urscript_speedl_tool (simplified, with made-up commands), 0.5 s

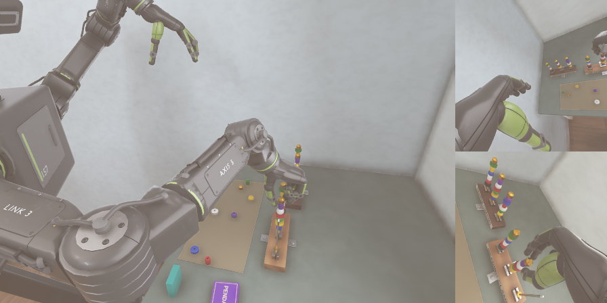R 116 404 507, 0 100 0, 92 0 39, 22, tips 15 29 124, 24 65 125, 6 66 125, -10 40 65, -22 39 59. L -153 106 758, 0 100 0, -97 0 -24, 96, tips 15 12 123, 21 -106 124, 4 -106 125, -13 -107 122, -28 -104 102. Base. Camera 544, -2 47 88, 100 4 0

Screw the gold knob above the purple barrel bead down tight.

right: speedl(in_tool([0.002, -0.001, 0.000, 0.00, 0.00, 0.00]), a=5)
right: rq_move(234)
right: set_thumb([0.000, 0.013, 0.000])
right: set_index([0.000, -0.020, -0.001])
right: set_middle([-0.001, -0.016, 0.000])
right: set_ring([0.000, 0.000, 0.000])
right: set_little([0.000, 0.000, 0.000])
left: speedl(in_tool([-0.001, 0.000, 0.000, 0.00, 0.00, 0.00]), a=5)
left: rq_move(0)
left: set_thumb([0.000, 0.000, 0.000])
left: set_index([0.000, 0.000, 0.000])
left: set_middle([0.000, 0.000, 0.000])
left: set_ring([0.000, 0.000, 0.000])
left: set_little([0.000, 0.000, 0.000])
set_base([0.000, 0.000, 0.000])
